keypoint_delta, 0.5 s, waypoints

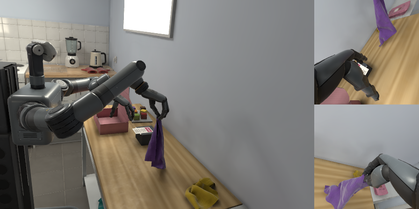R 43 366 938, 19 98 -1, 98 -19 -10, 0, tips 16 45 121, 24 56 125, 6 56 124, -13 50 121. L -162 491 1189, 1 100 -1, -99 1 14, 96, tips 17 13 122, 29 -106 123, 6 -107 125, -18 -107 121. Base. Camera 1478, 3 32 95, 100 -9 0

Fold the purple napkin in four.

R490475480503499497503498496t505524488i498481492m500491496r500500500 L500500500i500500500m500500500
